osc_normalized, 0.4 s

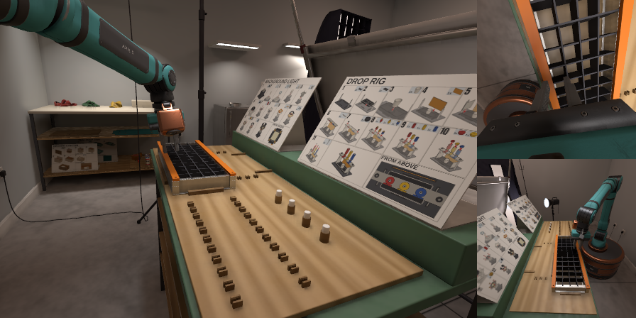R 563 457 90, 13 -2 -99, 98 -17 13, 29. Camera 314 -360 299, 52 81 -27, 85 -53 5

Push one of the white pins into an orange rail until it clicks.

[0.250, -0.525, 0.015, 0.004, 0.052, -0.009, 0.48]
